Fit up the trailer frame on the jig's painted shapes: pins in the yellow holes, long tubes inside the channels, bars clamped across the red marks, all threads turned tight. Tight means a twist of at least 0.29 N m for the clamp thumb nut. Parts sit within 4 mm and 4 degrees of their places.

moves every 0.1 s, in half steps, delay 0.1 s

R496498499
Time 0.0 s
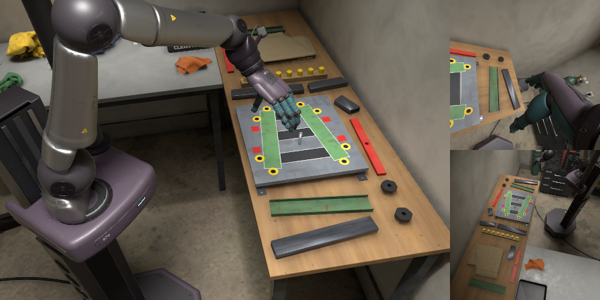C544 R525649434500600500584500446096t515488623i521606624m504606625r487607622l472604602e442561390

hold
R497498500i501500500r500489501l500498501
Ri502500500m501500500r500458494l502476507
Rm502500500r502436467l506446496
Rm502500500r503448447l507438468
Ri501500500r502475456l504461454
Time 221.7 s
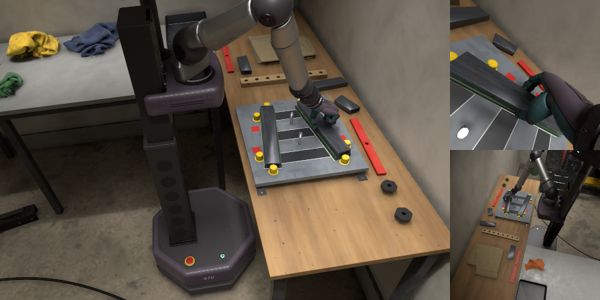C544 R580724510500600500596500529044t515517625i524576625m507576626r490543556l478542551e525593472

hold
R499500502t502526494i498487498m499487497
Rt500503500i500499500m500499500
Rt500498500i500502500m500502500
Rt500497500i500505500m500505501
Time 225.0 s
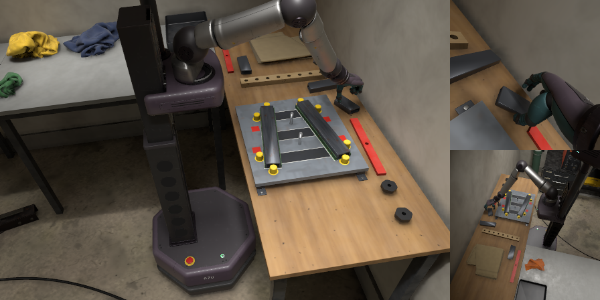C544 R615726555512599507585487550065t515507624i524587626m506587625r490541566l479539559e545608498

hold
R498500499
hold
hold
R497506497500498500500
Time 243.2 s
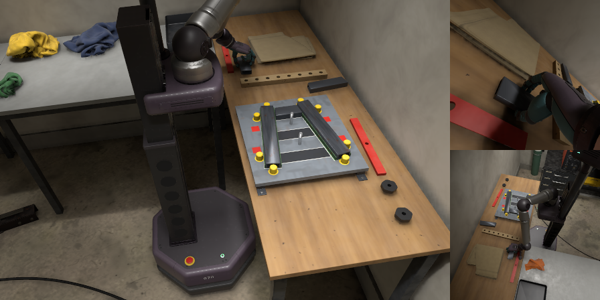C544 R513736644508600501599492513047t515516625i524577626m507578626r490540566l479539559e508617590

Rt504543484i498480495m499480493r500500497
Rt505544483i498476494m499476492r500500497l501501497
R498488499r500500497
R498478496r500500497l501501498
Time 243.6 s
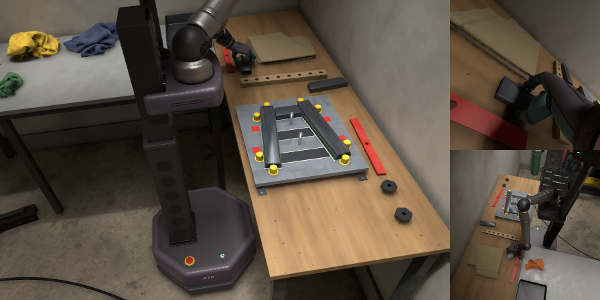C544 R512736644508600501599492513044t515518624i524577625m506578625r490540562l479540556e508617590

R500466494t504542484m500477492r500500497l500500498
R500458487500504500500t504540486i498479495m500479493l500500498
R508444465500512500500t503537488i498480496m500481494r500501497l500500498
R516440435500522500500t503535489i498482496l500501498
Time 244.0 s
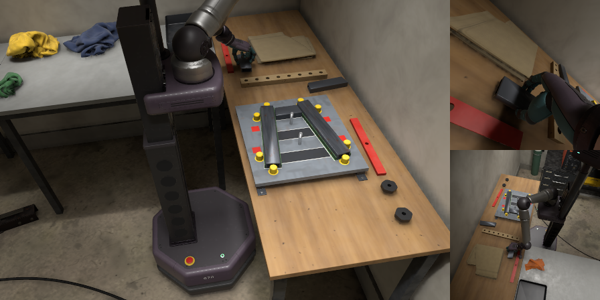C544 R513732643508600500599492512044t515518625i524577625m507577625r490540559l479540553e508614589

R527440405501530498500t503533490i499483497m499483495
R535450383500536500500t502532491r499501499
R538460373500540500500t502531491i499484497m499484495l500501499
R540466372500542500500r499501499
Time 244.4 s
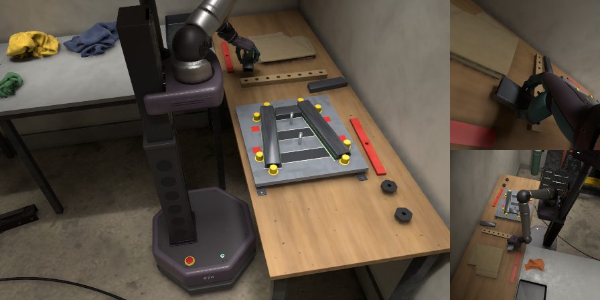C544 R518723627508600500599492494045t515517625i524577625m507577625r490541557l478541551e512604582

R538472370500544500500r500502499
R539474369498544499500
R538474367498542499500t503534490i498483497m499482495
R538474367498542499500
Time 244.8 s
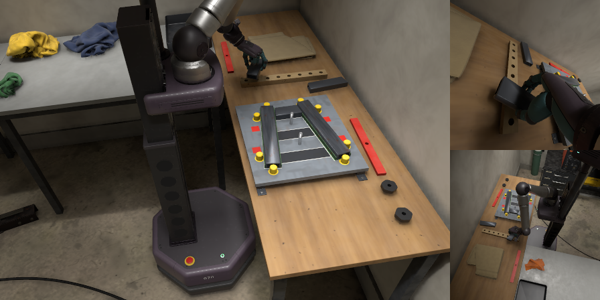C544 R525718605508600498595492469045t515517624i524577625m507577625r490543556l478542551e518596572

R539474369500542500500
R539474369500542500500
R539476369500542500500
R538476367498544499500
